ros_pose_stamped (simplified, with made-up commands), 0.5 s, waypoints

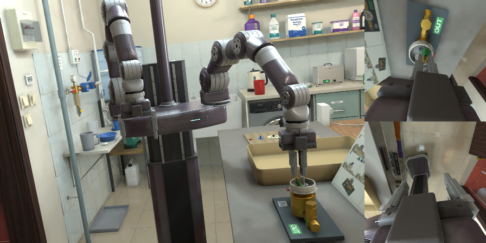R 312 -160 1132, 0 0 -100, 0 -100 0, 94. L 565 271 1017, 1 0 -100, -26 -97 0, 15. Base. Camera 1437 -213 1394, -96 17 -20, 20 97 -11
right_pose: {position: {x: 0.3120, y: -0.1601, z: 1.1324}, orientation: {x: 1.000, y: 0.000, z: -0.001, w: 0.001}}
right_gripper: {position: 0.0940}
left_pose: {position: {x: 0.5650, y: 0.2714, z: 1.0172}, orientation: {x: 0.991, y: -0.131, z: 0.003, w: 0.002}}
left_gripper: {position: 0.0148}
base: {forward: 0.0000, left: 0.0000, turn_left: 0.000}

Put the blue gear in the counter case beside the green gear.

right_pose: {position: {x: 0.3111, y: -0.1598, z: 1.1326}, orientation: {x: 1.000, y: 0.000, z: 0.000, w: 0.001}}
left_pose: {position: {x: 0.4034, y: 0.3708, z: 1.0235}, orientation: {x: 0.999, y: 0.050, z: 0.001, w: 0.002}}
left_gripper: {position: 0.0218}
base: {forward: 0.0000, left: -0.0001, turn_left: 0.000}
